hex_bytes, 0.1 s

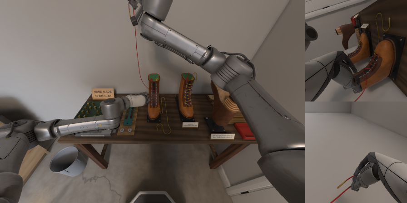R -98 -30 630, -22 35 91, -53 -83 19, 0, tips 18 42 123, 20 57 124, 7 48 68, -11 47 60. L -64 407 500, 8 31 95, -100 0 8, 6, tips 17 -35 122, 18 -67 124, 7 -47 79, -11 -43 71. Base. Head 0 42. Camera 617, 0 67 74, 100 0 0

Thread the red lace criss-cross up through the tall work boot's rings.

88671A8DF8AA8A0755FFF800800800800800800800800800800800800800800800800800800F24800800800800800800800800800800800800800800800800800
